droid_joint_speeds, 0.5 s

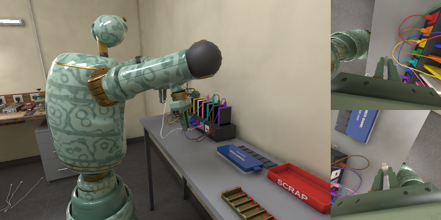R joints 123 45 -112 136 -124 102 -71, 390 -204 126, 12 -18 -98, -79 -61 1, 15. L joints 117 37 -96 122 -115 112 -42, 411 142 173, 0 9 -100, 100 0 0, 11. Torso joints 248. Base. Camera 62 -863 406, 33 91 -26, 94 -35 -4

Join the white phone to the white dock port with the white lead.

[-0.04, -0.33, 0.07, -0.15, 0.05, -0.18, -0.41, 1.00, -0.17, 0.26, 0.36, -0.31, 0.35, -0.34, -0.34, 1.00, 0.000, 0.000, 0.000, 0.000]
